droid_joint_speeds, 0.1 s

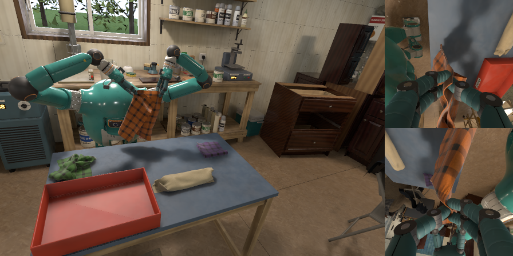R joints 142 59 -46 125 116 -67 -77, 283 72 326, 7 72 -70, -97 -11 -21, 0, tips 0 -7 144, 12 6 146, -12 5 145. L joints 147 102 -48 128 -36 100 79, 277 207 305, 19 -33 -93, 98 4 19, 0, tips 0 4 143, 12 -5 145, -12 -6 146. Torso joints 321. Base. Camera 1330 -113 689, -79 40 -46, 40 91 11

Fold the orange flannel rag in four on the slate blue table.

[0.13, 0.01, -0.03, 0.31, -0.27, 0.20, 0.59, 1.00, 0.000, 0.000, 0.000, 0.000, 0.000, 0.000, 0.000, 0.000, 0.000, 0.28, -0.35, 0.08, -0.05, 0.09, 0.49, 0.41, 1.00, 0.000, 0.000, 0.000, 0.000, 0.000, 0.000, 0.000, 0.000, 0.000, 0.000, 0.000, 0.000, 0.00]
